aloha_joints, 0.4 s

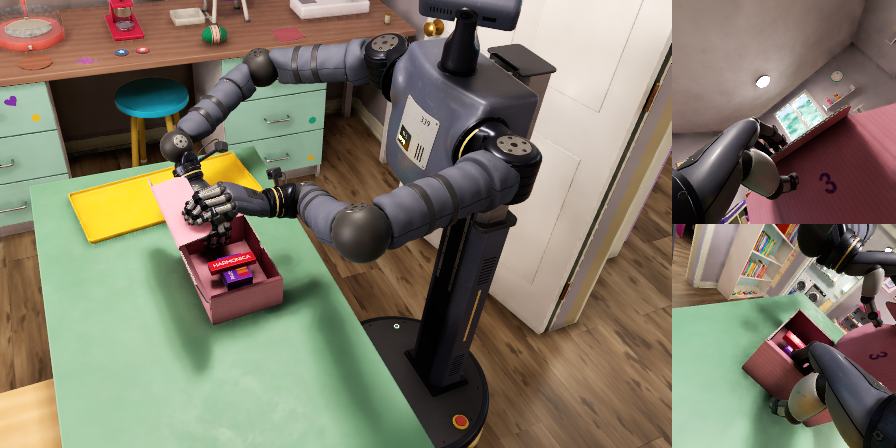R joints 70 44 -88 78 130 -64 -88, 515 -152 885, -4 20 -98, -22 95 21, 37, tips 15 21 124, 21 73 125, 4 73 125, -12 73 122, -28 75 109. L joints 90 13 -119 111 -13 -102 116, 589 -7 1067, 87 0 -50, -50 0 -87, 37, tips 15 -21 125, 21 -72 126, 4 -73 125, -13 -73 122, -27 -75 109. Torso joints 722. Base. Camera 780 917 1853, -36 -67 -64, -91 42 7
[1.578, 0.235, -2.069, 1.933, -0.224, -1.773, 2.021, 0.38, 0.015, -0.021, 0.125, 0.021, -0.072, 0.126, 0.004, -0.073, 0.125, -0.013, -0.073, 0.122, -0.027, -0.075, 0.109, 1.223, 0.776, -1.543, 1.361, 2.264, -1.113, -1.528, 0.38, 0.015, 0.021, 0.124, 0.021, 0.073, 0.125, 0.004, 0.073, 0.125, -0.012, 0.073, 0.122, -0.028, 0.075, 0.109, 0.722, 0.000, 0.000, 0.000]

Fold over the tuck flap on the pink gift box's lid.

[1.654, 0.403, -1.911, 2.103, 0.077, -1.622, 1.930, 0.38, 0.015, -0.021, 0.125, 0.021, -0.070, 0.125, 0.003, -0.073, 0.125, -0.013, -0.074, 0.122, -0.027, -0.075, 0.109, 1.267, 0.801, -1.558, 1.427, 2.223, -1.084, -1.427, 0.39, 0.015, 0.020, 0.124, 0.021, 0.073, 0.125, 0.004, 0.073, 0.125, -0.012, 0.073, 0.122, -0.028, 0.075, 0.109, 0.726, 0.000, 0.000, 0.000]
